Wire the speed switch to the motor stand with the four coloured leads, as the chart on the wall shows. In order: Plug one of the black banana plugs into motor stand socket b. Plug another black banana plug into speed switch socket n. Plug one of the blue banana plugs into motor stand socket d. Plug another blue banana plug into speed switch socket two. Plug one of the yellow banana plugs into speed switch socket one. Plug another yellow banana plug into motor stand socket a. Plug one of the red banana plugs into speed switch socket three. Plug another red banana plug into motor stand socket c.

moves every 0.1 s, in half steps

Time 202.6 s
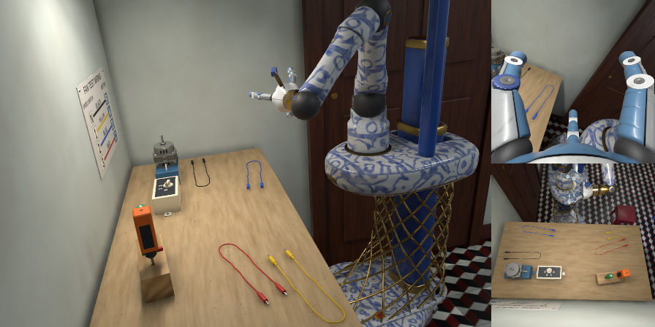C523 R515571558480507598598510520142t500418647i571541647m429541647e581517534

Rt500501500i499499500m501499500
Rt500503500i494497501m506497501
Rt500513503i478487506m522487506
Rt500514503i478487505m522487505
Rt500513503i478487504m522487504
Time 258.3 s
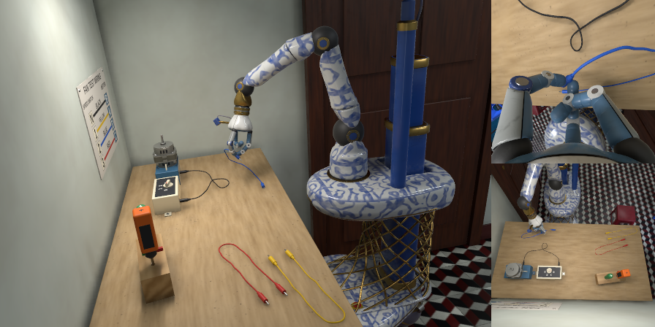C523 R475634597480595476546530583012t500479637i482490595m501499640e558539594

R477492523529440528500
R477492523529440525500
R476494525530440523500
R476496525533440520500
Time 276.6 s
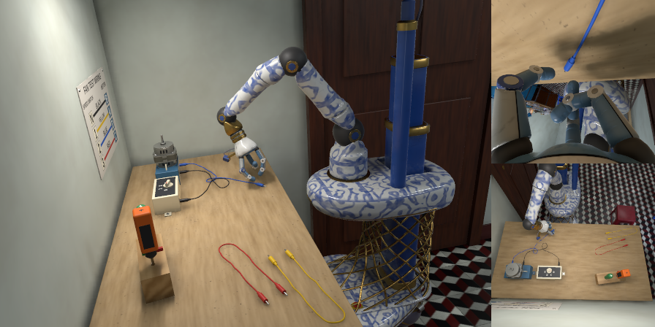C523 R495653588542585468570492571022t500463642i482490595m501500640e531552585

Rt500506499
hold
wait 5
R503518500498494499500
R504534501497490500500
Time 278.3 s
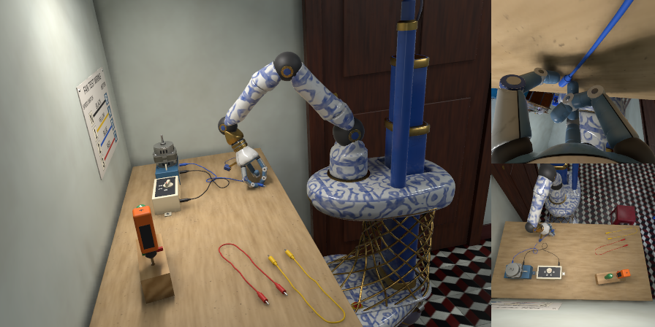C523 R496662587543585469565494575018t500470638i482490595m500499640e526555585

R502500501
R502496501m502500501
Rm503501501
Rm501500500
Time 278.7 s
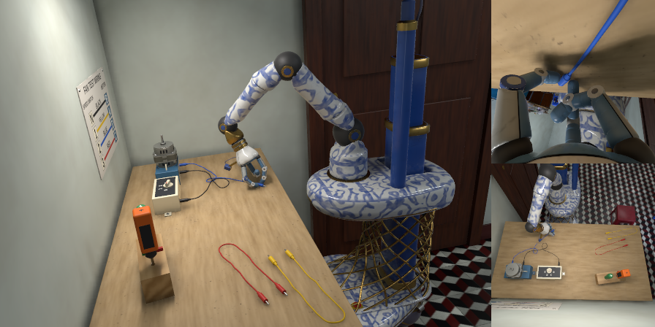C523 R496661588543585470566493575018t500470638i482490595m501500641e526555585

hold
Rm499500498
Rt500510499m499500499
Rt500512501m499500500
hold
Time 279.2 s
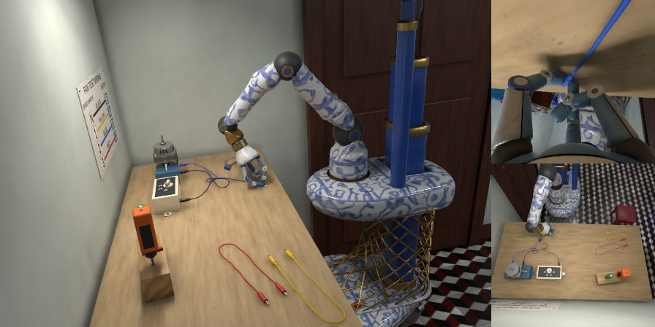C523 R496661588544585470566493575012t500478639i482490595m501501640e526555585

Rt500509500
Rt500511496m500498501
Rt500513493m499495500
Rt500509494m499491499
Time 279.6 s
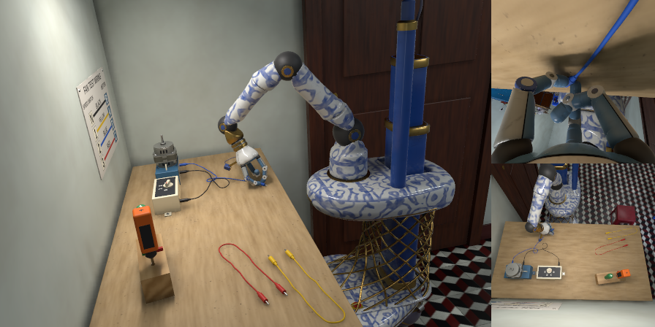C523 R496661588543585470566493575011t500484638i482490595m501504642e526555585

Rt500505495m499487497
Rt500502496m499483494
hold
hold
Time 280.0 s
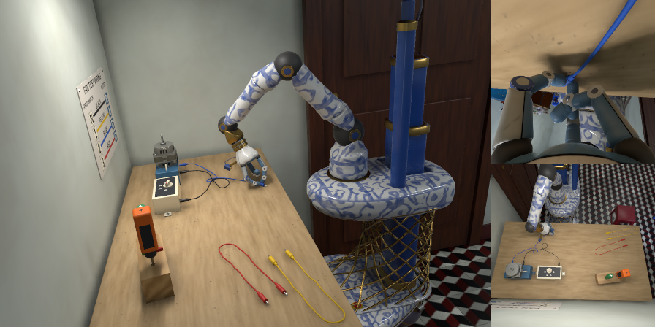C523 R496661588543585470566493575012t500479638i482490595m499500641e526555585

hold
R500484500
R499466502
R498450503
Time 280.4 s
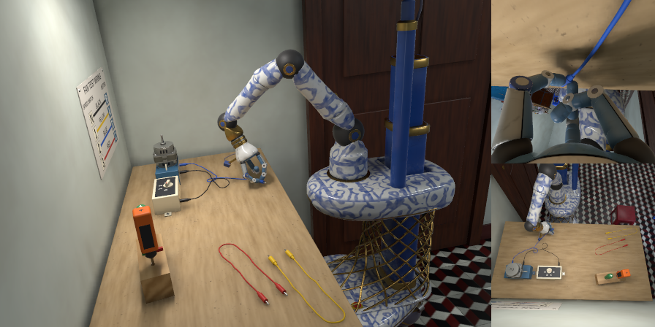C523 R496657588543585470566493575012t500479638i482490595m499499641e528553585

R495448504
R496464505
R499486502
hold
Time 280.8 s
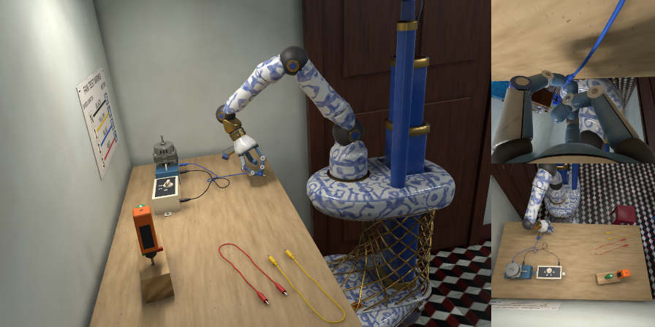C523 R495651588543585470566493575012t500479638i482490595m499499641e531551585

hold
hold
hold
R494474498497486513500
R488450496495472529500
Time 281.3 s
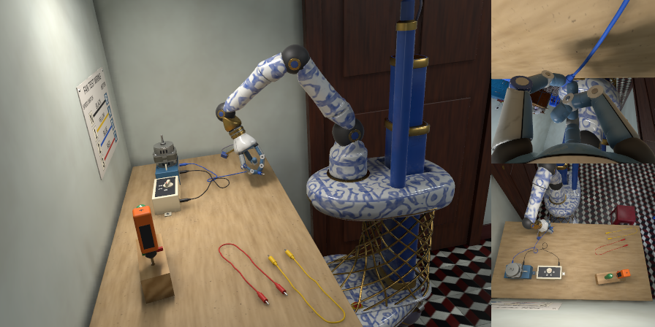C523 R494648588540587472561498579012t500479638i482490595m499499641e533550586

R484446495493458542500
R480460493493450545500
R478472493496446545500
R478476493497444546500
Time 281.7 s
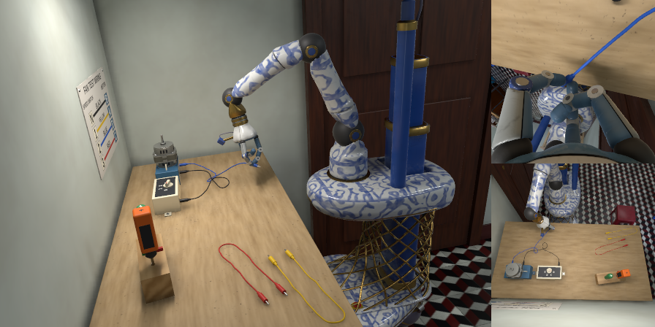C523 R489640587519596479526516595012t500479638i482490595m499499641e547543587

R478480493500444543500
R478484493502442540500
R476488492505440536500
R476490492508440536500
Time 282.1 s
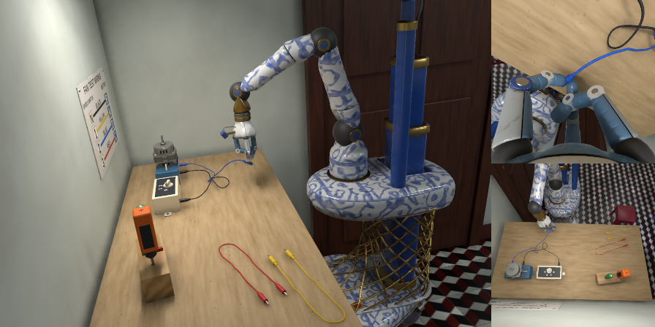C523 R484637586499599484480515597013t500479638i482490595m499499641e556539589

R476494492510440533500
R475494493511438531500
R475496493514436528500
R475496493516436528500
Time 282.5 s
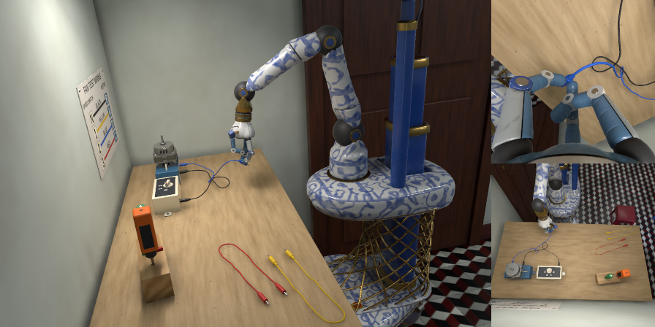C523 R478636584484598489437498578013t500479638i482490595m499499641e561538590

R473496492518436526500
R475498493520438523500
R475498493521436521500
R473498492523436520500
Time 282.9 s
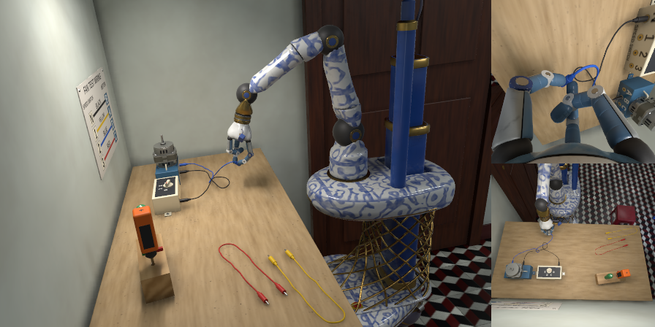C523 R472636583472596493411477540013t500479638i482490595m499499641e562538590

R473500492525438517500
R473500492526438515500
R473500492527436514500
R472500494529436512500
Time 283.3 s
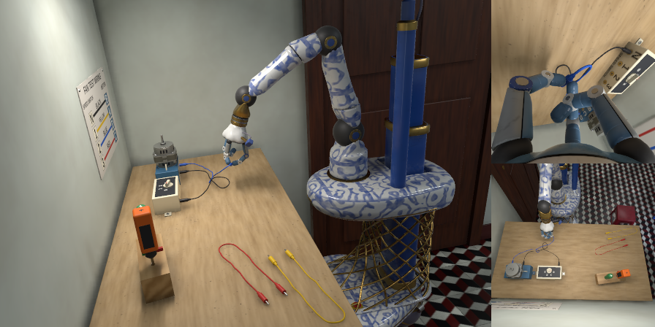C523 R467636581465593496407464491013t500479638i482490595m499499641e560538589

R470502492528438509500
R473504492530438508500
R472506494531438506500
R473506492531438506500
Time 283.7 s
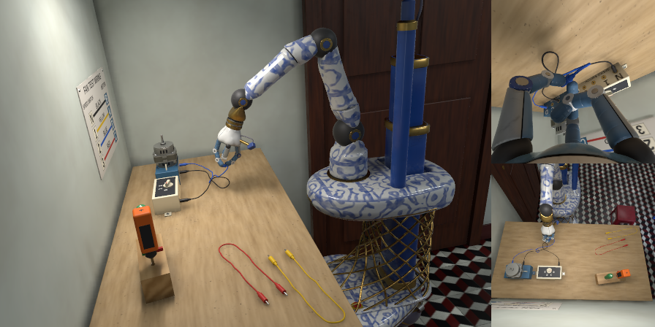C523 R460637580461592499424468444013t500479638i482490595m499499641e556539588

R472510494534438506500
R470514492534438506500
R470518492533440503500
R473524492535440504500
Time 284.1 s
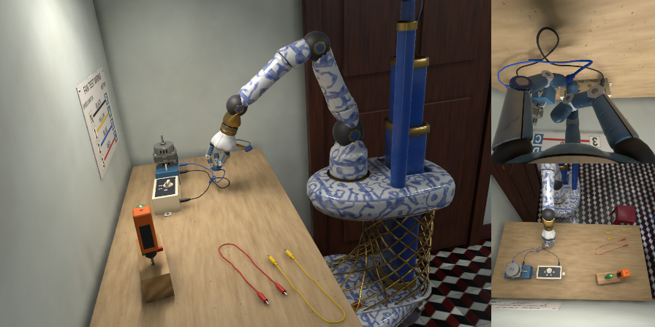C523 R454640579458591503458484411013t500479638i482490595m499499641e550541587

R473530492536440505500
R472538491538440504500
R465546490538442504500
R459552491538446504500
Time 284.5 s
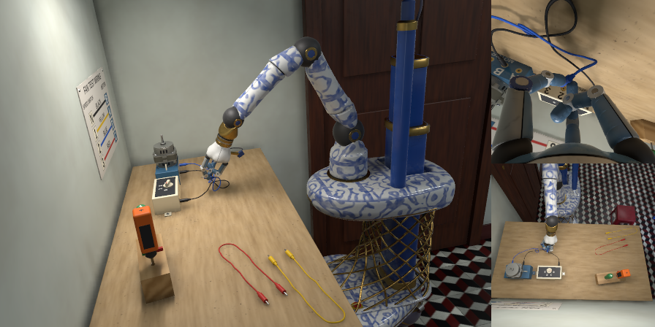C523 R447649577454588508501510400013t500479638i482490595m499499641e542545584

R449554488535454504500
R441550488528464504500
R446538491518478503500
R456524494508490503500
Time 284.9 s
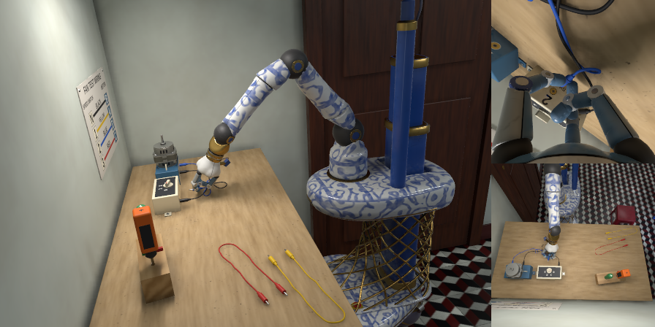C523 R436658575450586512523527406013t500479638i482490595m499499641e531553579

R475510496
hold
hold
hold
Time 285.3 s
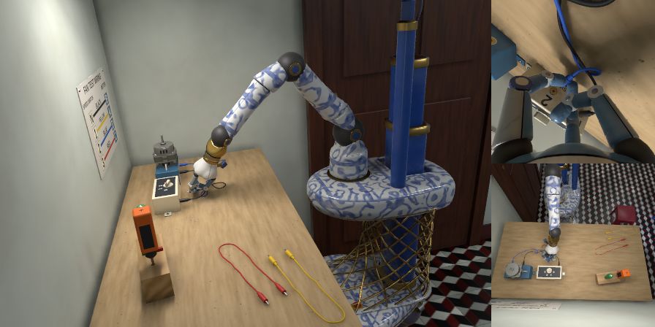C523 R434659575450586512523527407013t500479638i482490595m499499641e528555578

R493494500
R485486496500502500500
R480488497
R480494497
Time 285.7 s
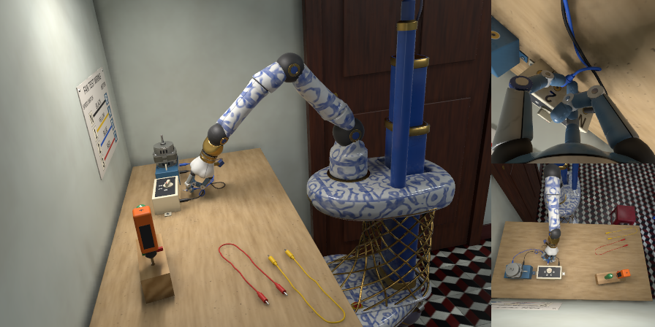C523 R431657574450586513522527406013t500479638i482490595m499499641e527555579

R482498497
R487500497
R486500499499500504500
R484500498500498507500
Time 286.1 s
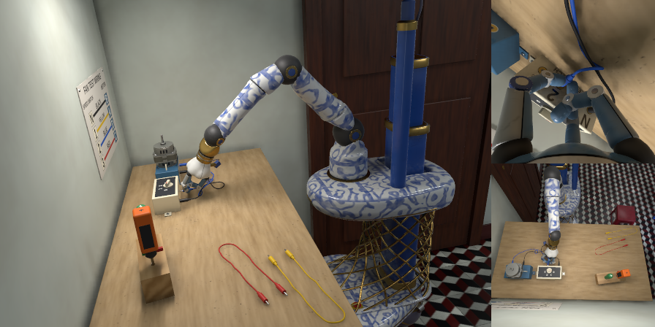C523 R428657574449585513522527406012t500479638i482490595m500499640e525557579

R484498498
R482498497499498504500
R487500497
R491500498
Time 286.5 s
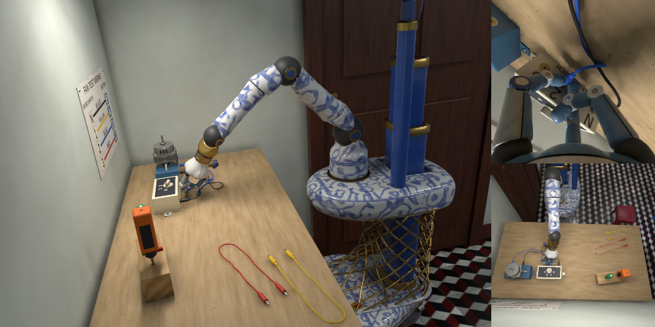C523 R426657573447584512522528406013t500479638i482490595m502499639e524558578

hold
R496500499
hold
hold
Rt500489504m499500500
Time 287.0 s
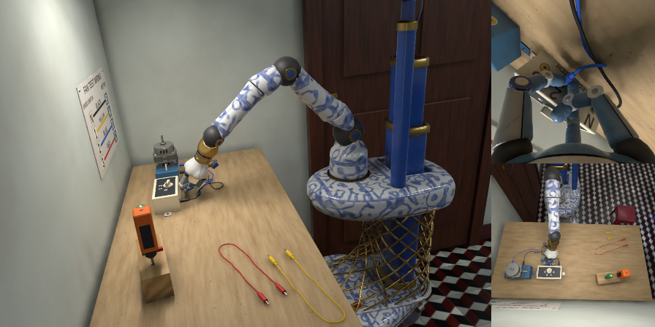C523 R425657573447584512522528406013t500479638i482490595m502499639e524558578

Rt500485502m498500501
Rt500483501m497501502
Rt500495500m496501503
Rt500504501
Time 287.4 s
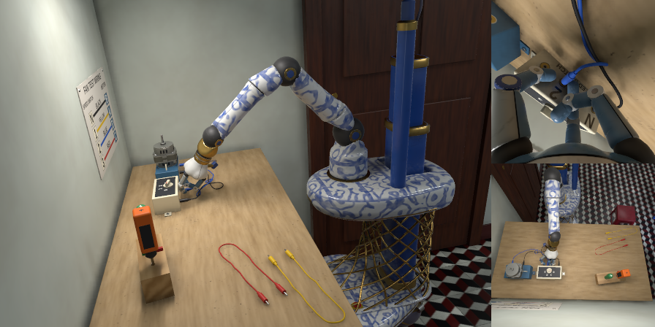C523 R425657573446584512522528407022t500464640i482490595m500500641e524558578

Rt500507501m498500501
Rt500505501m501499499
Rm503498497
Rt500501501m505498496
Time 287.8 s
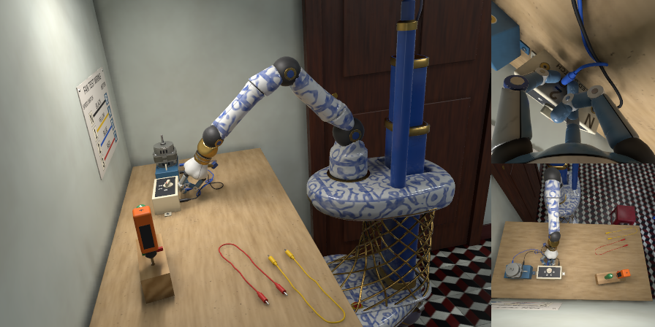C523 R425657573446584512522528407018t500470641i482490595m500500640e524558578

Rm507498495
Rm506498496
hold
R502500501500502500500m500498500
